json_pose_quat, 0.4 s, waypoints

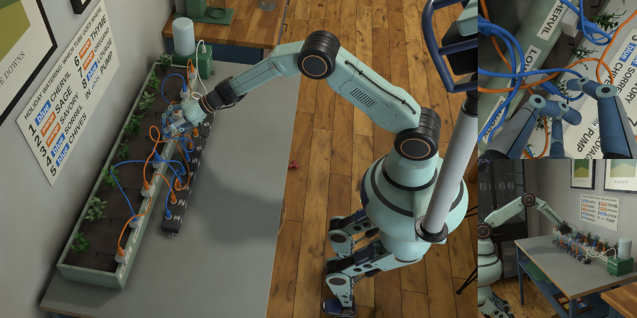R 752 -21 966, 79 34 -51, 52 7 85, 38, tips 0 26 106, 23 12 144, -25 14 144. Base. Camera 330 960 2072, 11 -63 -77, -98 -18 1
{"arm": {"position": [0.752, -0.021, 0.966], "rotation": [0.241, 0.528, 0.689, 0.433], "gripper": 0.038, "thumb": [0.000, 0.026, 0.106], "index": [0.023, 0.012, 0.144], "middle": [-0.025, 0.014, 0.144]}, "base": [0.000, 0.000, 0.000]}

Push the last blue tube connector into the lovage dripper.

{"arm": {"position": [0.753, -0.021, 0.966], "rotation": [0.240, 0.529, 0.689, 0.433], "gripper": 0.061, "thumb": [0.000, 0.026, 0.109], "index": [0.039, 0.022, 0.147], "middle": [-0.039, 0.022, 0.147]}}
